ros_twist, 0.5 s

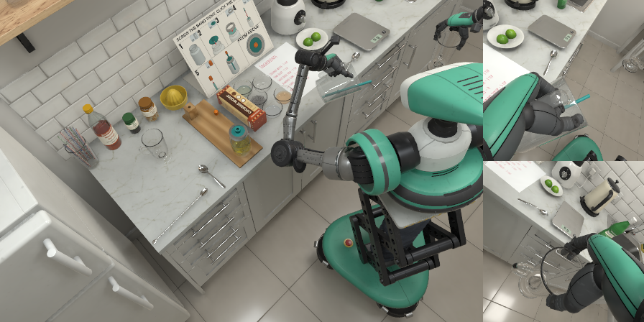R 430 -327 1132, 1 0 -100, 91 42 1, 73, tips 15 4 124, 23 93 126, 6 92 125, -10 43 56, -22 42 50. L 439 83 1128, -46 -56 -69, -88 38 28, 0, tips 31 -30 126, 20 -32 77, 6 -35 77, -9 -31 73, -22 -37 73. Base. Camera -434 630 2229, 52 -5 -85, -30 -95 -12

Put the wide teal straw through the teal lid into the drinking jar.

right_twist: {linear: {x: 0.000, y: 0.000, z: 0.000}, angular: {x: 0.00, y: 0.00, z: 0.00}}
right_gripper: {position: 0.059}
right_thumb: {thumb_x: 0.000, thumb_y: 0.000, thumb_z: 0.000}
right_index: {index_x: 0.000, index_y: 0.000, index_z: 0.000}
right_middle: {middle_x: 0.000, middle_y: 0.000, middle_z: 0.000}
right_ring: {ring_x: 0.000, ring_y: 0.000, ring_z: 0.000}
right_little: {little_x: 0.000, little_y: 0.000, little_z: 0.000}
left_twist: {linear: {x: 0.000, y: 0.000, z: 0.000}, angular: {x: 0.00, y: 0.00, z: 0.00}}
left_gripper: {position: 0.000}
left_thumb: {thumb_x: 0.000, thumb_y: 0.000, thumb_z: 0.000}
left_index: {index_x: 0.001, index_y: 0.001, index_z: -0.001}
left_middle: {middle_x: 0.002, middle_y: 0.000, middle_z: -0.001}
left_ring: {ring_x: 0.000, ring_y: 0.000, ring_z: 0.000}
left_little: {little_x: 0.003, little_y: 0.008, little_z: -0.002}
cmd_vel: {linear: {x: 0.021, y: 0.020}, angular: {z: 0.000}}
